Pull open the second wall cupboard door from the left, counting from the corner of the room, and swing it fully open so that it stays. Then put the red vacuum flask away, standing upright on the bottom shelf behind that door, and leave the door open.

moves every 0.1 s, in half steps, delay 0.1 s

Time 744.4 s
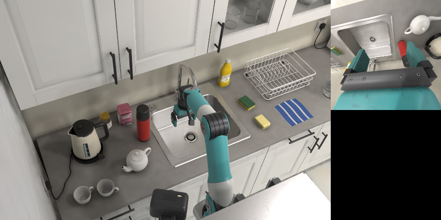C549 R533851536500600500410500457094e554772466

hold
R494492500507500502500
R481478501517498506494
R470466500527496509500
R465460502532496512492
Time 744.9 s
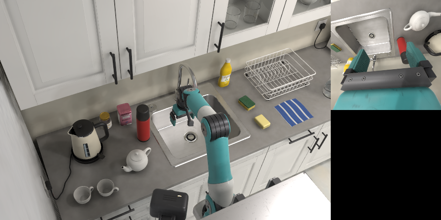C549 R530848536497600508410501457088e554771463

R462458501535498515500
R462454501536496517497
R462454501535496515500
R462454501535496515497
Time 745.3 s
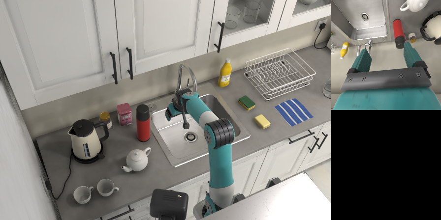C549 R521838537486592537411504455082e556766450

R460454500536496517500
R461452499534496517496
R461452499534496517500
R462452501535498519497
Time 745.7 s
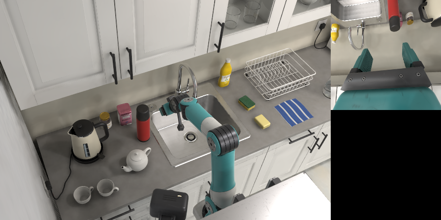C549 R513828537475577558412506454075e558763441

R460452500535496519500
R461452499533496520497
R463452499533496520500
R461450497533496520496
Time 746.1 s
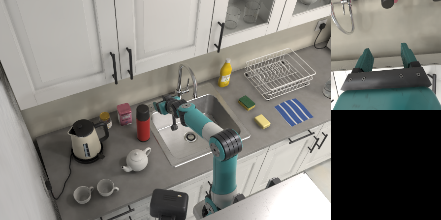C549 R505818537465559573412505453069e559762437

R461450497533496520500
R463450497534496522497
R463450497534496522500
R463450497534496522497
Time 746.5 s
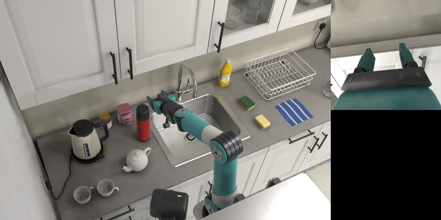C549 R496806537455529584413504452062e560762435

R462450495532496522500
R462450495532496522496
R462450495532494522500
R464450494532494522497
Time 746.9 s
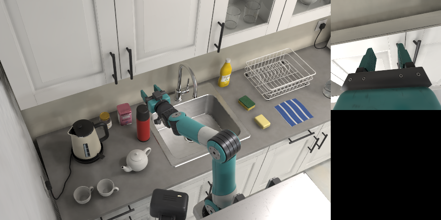C549 R488796536449501586414502449055e557763437

R464450494532496522500
R464452494530496523500
R468456495527496522500
R476464494523496517500
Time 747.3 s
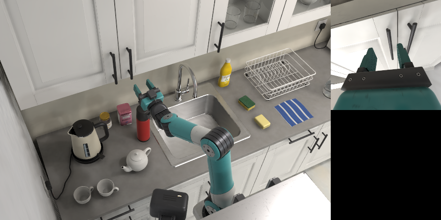C549 R480785535449474582415500447052e551764441

R483478495515496512500
R493490498
R498498501503500501500
hold
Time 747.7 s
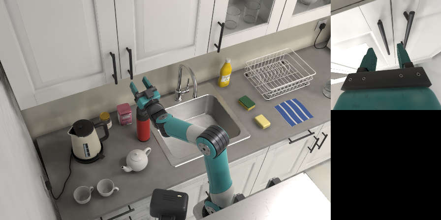C549 R478782534449466579416499446052e549765442

R500500500500500500493
R493494511500504500500
R483488528500510500495
R473484542500512500500
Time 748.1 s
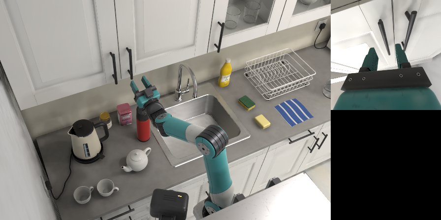C549 R477781536451465580415500448040e548765443

R472480546500512500496
R474480546500510500500
R478484540500508500496
R485486533500506500500
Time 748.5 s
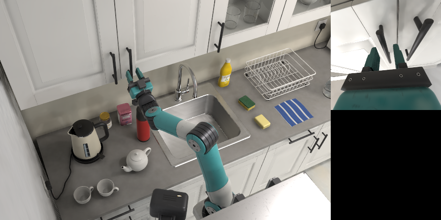C549 R471777547458465584411500455032e539769450

R486488531500506500500
R489490523
hold
hold
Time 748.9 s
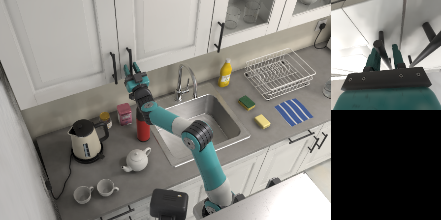C549 R469775552460466585409500458032e536771453

R501500497500500500468
R500500500
hold
hold
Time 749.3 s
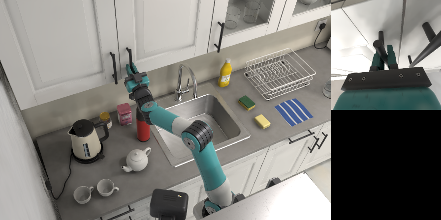C549 R469775551460466585409500458012e537771453

hold
R504498494500498500500
R511498483500494500500
R522498466500490500500
R533498450500484500500
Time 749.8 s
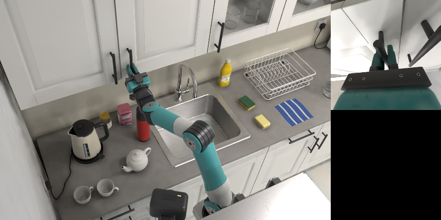C549 R470775550458466584411500455012e538771452

R541498442500482500500
R547498438500480500500
R550500439500480500500
R550500443499480498500
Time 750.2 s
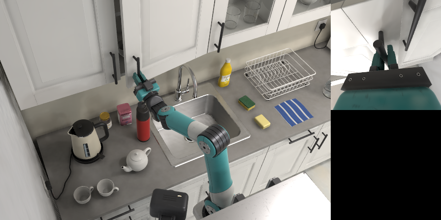C549 R480775535445465576419500441012e553764441

R543500454499484498500
R534498466500488500533
R520498480500492500500
hold
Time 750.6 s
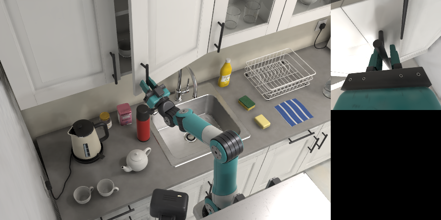C549 R487775527438465570425500433044e561762435

hold
hold
hold
R500502500
R500508500e500506500
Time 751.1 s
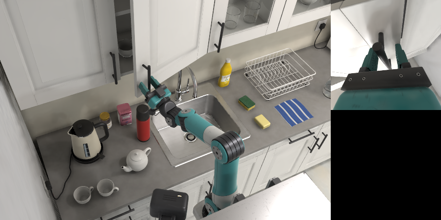C549 R487775527437465570426500433045e561762434

R500516500e502516499
R500526500e501528497
R500536500e501538497
R500546500e500544500
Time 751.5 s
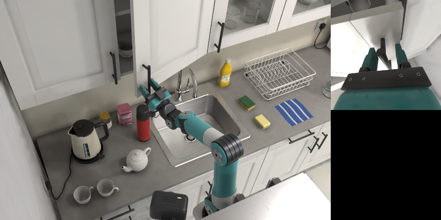C549 R487781527437466570426500433045e561768434

R500554500e499544503
R500552500e499544503
R500546500e500544500
R500544500e500542500
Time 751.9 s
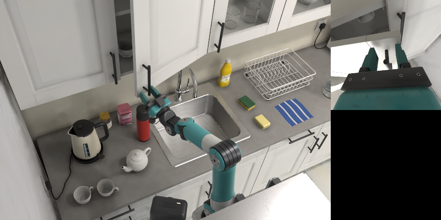C549 R487791527437465570426500433045e560777435

R500542500e500542500
R500540500e500540500
R499538498e501540497
R500542500e500542500
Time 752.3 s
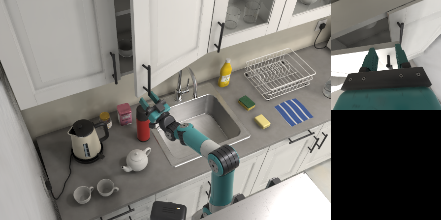C549 R487801527437466570426500433045e560786435

R500542500e500542500
R500542500e500542500
R500542500e500542500
R500540500e502542499
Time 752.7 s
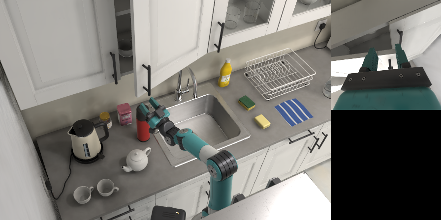C549 R487810527437465570426500433045e560795435

R500538500e501542497
R500542500e500542500
R500542500e500542500
R500542500e500542500
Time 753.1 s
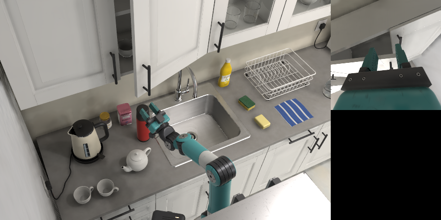C549 R487818527437466570426500433045e560802435

R499540498e501542497
R500534500e503542497
R500522500e502536495
R500514500e503520497
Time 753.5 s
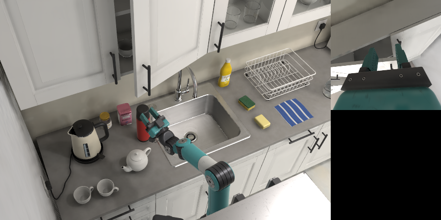C549 R487826527437466570426500433045e561813434

hold
hold
hold
hold
hold
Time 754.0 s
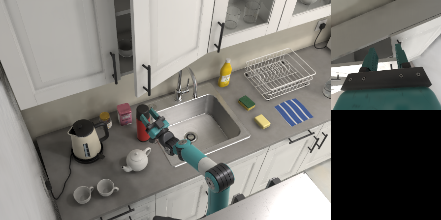C549 R487827527437465570426500433045e561814434

R505486526507506506492
R511472553513512512481
R516464573521516516500
R518458579524516519489
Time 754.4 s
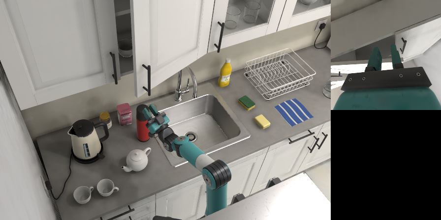C549 R489821536445455570421500439026e557815441

R518458585527518520500
R520454584527518520492
R520454582528516519500
R519452576528514517495
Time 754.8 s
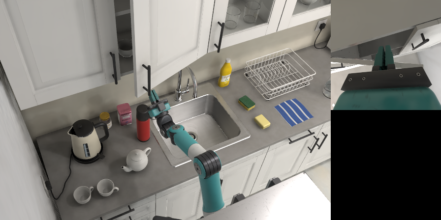C549 R493813552459437566415500448004e551819453

R513448559519512512500
R511440534512508508500
R510442509506504504500
R513454495
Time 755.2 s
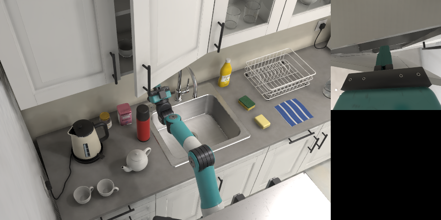C549 R496800563469426560411500454000e547825464

R520472480500502500500
R526490473500502500500
R537498467500504500500
R552498462500506500500
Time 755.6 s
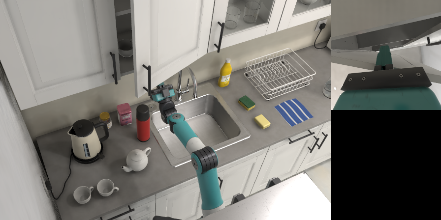C549 R502797558470426560410500456000e550821458

R570496457500508500500
R578498458500512500500
R584500461500514500500
R588500466500514500500
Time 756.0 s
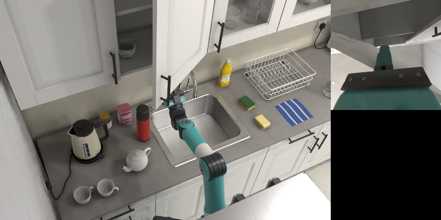C549 R518797548475426562407500463000e558816446

R589500476500516500500
R593500481500518500500
R591500481500520500500
R592498479501520502500
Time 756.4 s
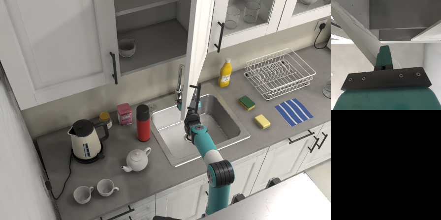C549 R537797543483426565403500476000e564814437

R592498483501520502500
R594500489500522500500
R592500494500524500500
R587500498500522500500
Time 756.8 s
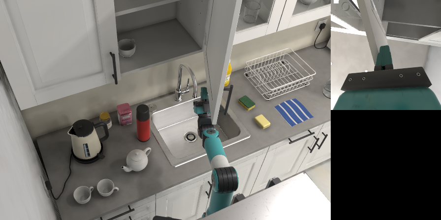C549 R557797540494426567400500491000e566813431

R578500503500520500500
R569500507500516500500
R557500509500514500500
R550500509501512502500
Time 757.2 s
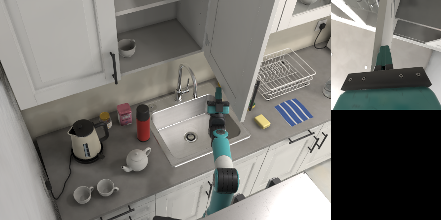C549 R570797540502426567400500503000e567813431

R542500510501510502500
R533500509500510500500
R526500507500508500500
R522500507500506500500
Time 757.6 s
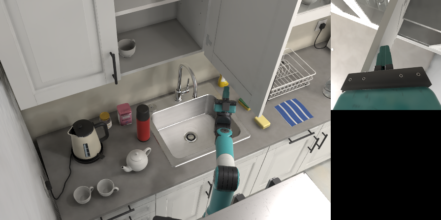C549 R579797542507426566401500511000e567813434

R514500503
hold
hold
R500500500
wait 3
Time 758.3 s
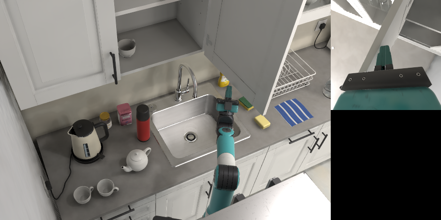C549 R581797543508426566401500512000e568813435

R503500501
R508500504
R512500504
R512500504
R512500504
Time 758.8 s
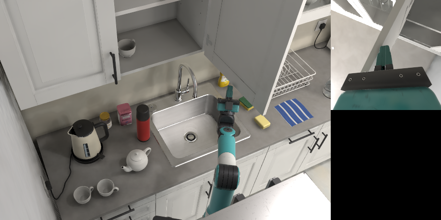C549 R583797543508426566401500512000e568814435

R510500505
R513500506
R500500500
hold
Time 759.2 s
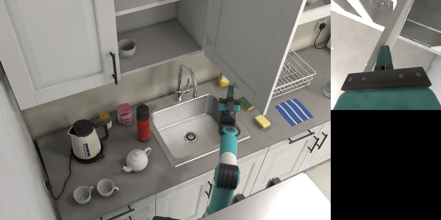C549 R584797543507425566401500512000e568814436

hold
hold
hold
R503500501
R489512500496498501510
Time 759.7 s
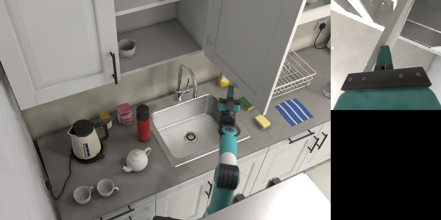C549 R584797543508425566401500512000e568814436

R468534499487492500509
R444554497479488501511
R429568498475484501500
R419576500475482501510
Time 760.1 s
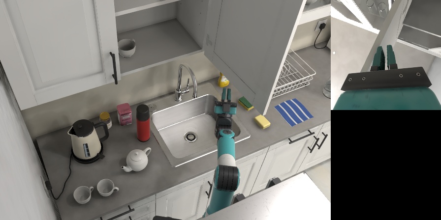C549 R577803543505431573400500507019e567813433

R422580501474482499500
R418580503471482498510
R420578504473482497500
R419580506473480497509
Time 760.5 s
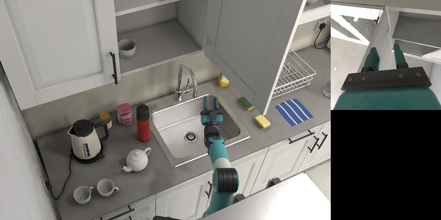C549 R558822544494449586400500493039e566813431

R422580509475482496500
R422578509477482496508
R421582512476482494500
R424578513476484494508
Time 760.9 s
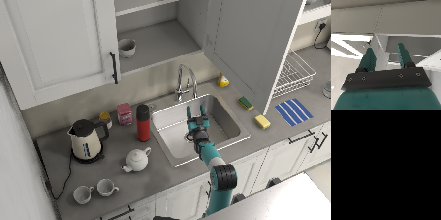C549 R543837546482464591402500481056e565814435

R421582516476484494500
R423580518478486493506
R424582519478486491500
R424578519479486491507
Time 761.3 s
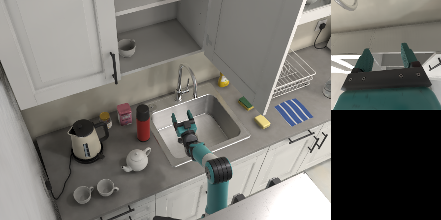C549 R525857550469482594405500469070e559816448

R425580521480486492500
R425580521480486492507
R427582521479488491500
R427580521479488491506
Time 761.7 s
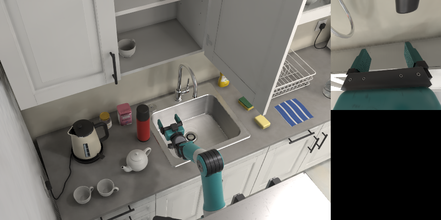C549 R509874555459498591409500459084e551821459

R428578520479490491500
R433574520481490490504
R446558516486492492500
R466538511492494495500
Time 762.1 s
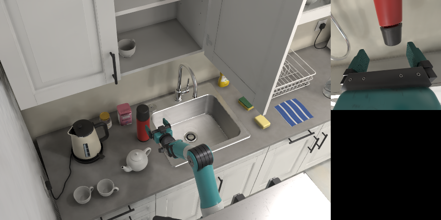C549 R494890560453514587412500453094e543828469

R484516502
hold
hold
hold
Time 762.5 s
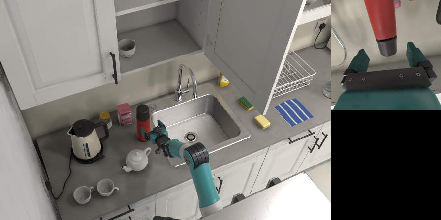C549 R491894561452517586413500451094e542829470

hold
R487512524505500502500
R473524548511500507500
R464534564514500508500
R463528563514500510500
R466530557511500507500
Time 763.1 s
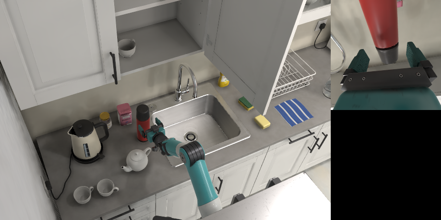C549 R486898571451508587413500451094e536840481

R474524544508500505500
R477524541508500504500
R479522535506500504500
R487514522
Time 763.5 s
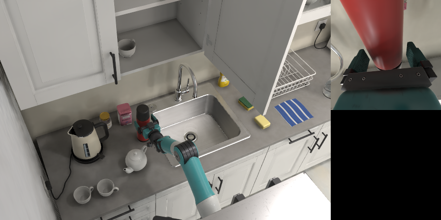C549 R481904580451502587413500451094e532848487

hold
hold
R500498500500500500460
R500498500500500500460
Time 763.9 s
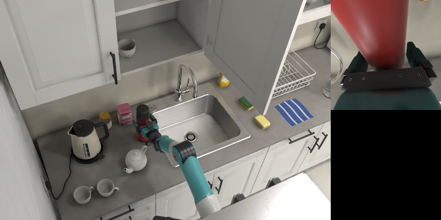C549 R479905583451500587413500451094e531852489

R500498500500500500460
R502500499500500500490
R502494499500500500490
R501472497500500500490
